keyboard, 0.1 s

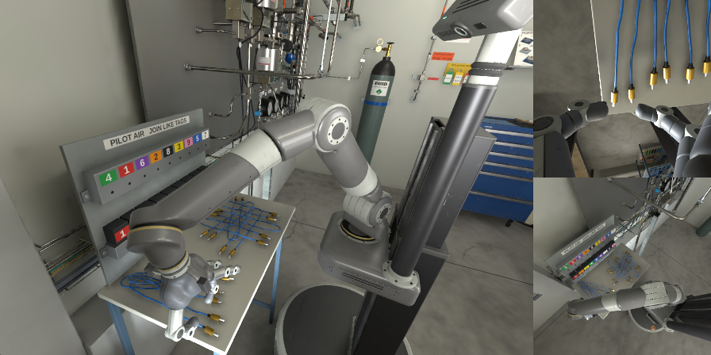R -122 560 373, 22 97 11, 37 -18 91, 37, tips 0 -31 158, 30 125 157, 0 29 160, -30 125 157. Camera 1353, 3 45 89, 100 -6 0

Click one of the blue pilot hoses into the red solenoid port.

> f6 s2 e1 x1
